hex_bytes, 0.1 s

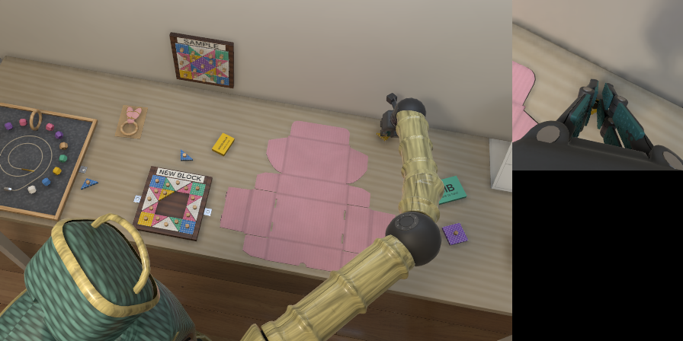R 472 1411 917, 0 93 38, 100 0 -1, 10. Base. Camera 2251, 3 88 47, 100 -3 0

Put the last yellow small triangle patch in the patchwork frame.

80174E72C8067F27C4F12800800800
